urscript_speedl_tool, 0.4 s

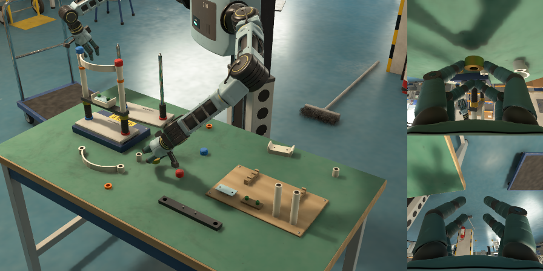R -511 879 2132, 28 92 27, -70 1 71, 29, tips 18 -23 131, 19 23 131, -19 23 131, -19 -22 131. L -181 999 1490, -43 73 53, -78 0 -63, 26, tips 18 19 130, 19 -23 131, -19 -6 126, -19 5 126. Base. Camera 1787, 0 52 85, 100 0 0

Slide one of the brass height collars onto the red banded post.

speedl(in_tool([-0.001, 0.000, 0.000, 0.00, 0.00, 0.00]), a=5) # right
rq_move(187) # right
set_thumb([0.000, 0.000, 0.000]) # right
set_index([0.000, 0.000, 0.000]) # right
set_middle([0.000, 0.000, 0.000]) # right
set_ring([0.000, 0.000, 0.000]) # right
speedl(in_tool([-0.238, -0.123, -0.043, 0.30, 0.01, 0.33]), a=5) # left
rq_move(229) # left
set_thumb([0.000, 0.012, 0.009]) # left
set_index([0.000, -0.017, 0.013]) # left
set_middle([0.000, -0.017, 0.013]) # left
set_ring([0.000, 0.018, 0.013]) # left
set_base([0.000, 0.000, 0.000])
